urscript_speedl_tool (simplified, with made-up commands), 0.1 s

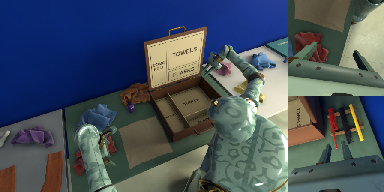R 422 852 960, -61 76 -20, -35 -4 94, 30. L -194 748 302, 22 97 5, 38 -4 -93, 110. Base. Camera 924, -3 75 66, 100 5 0

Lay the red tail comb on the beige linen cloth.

right: speedl(in_tool([-0.004, 0.002, 0.097, 0.14, -0.02, 0.05]), a=5)
right: rq_move(185)
left: speedl(in_tool([0.000, 0.000, 0.000, 0.00, 0.00, 0.00]), a=5)
left: rq_move(0)
set_base([0.000, 0.000, 0.00])
